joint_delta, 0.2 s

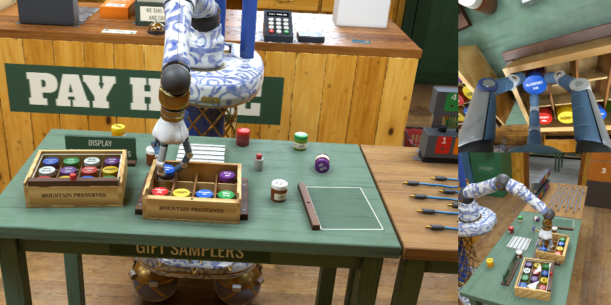R joints 9 60 11 69 -18 57 -38, 624 -54 69, -8 -9 -99, 70 70 -12, 38, tips 0 -26 146, 23 13 146, -24 13 146. Torso joints 590. Base. Camera 1962 109 760, -90 0 -43, -2 100 4

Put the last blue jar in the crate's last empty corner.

R499508499498499493501485t500506498i493496498m508495497 B500500500
